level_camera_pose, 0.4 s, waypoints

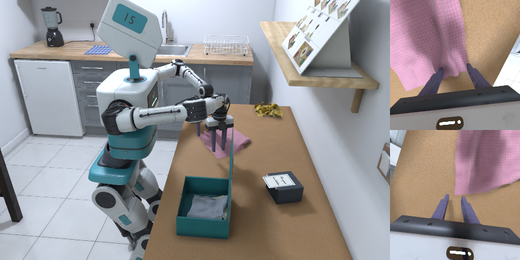R 119 810 1341, 0 100 0, 95 0 30, 39. L 64 859 1594, 0 100 0, -96 0 -29, 74. Base. Camera 1673, 0 47 88, 100 0 0
R530703585500600500595500530039 L516715648500600500404500471074 B500500500

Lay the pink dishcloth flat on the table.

L514715648500600500404500471088
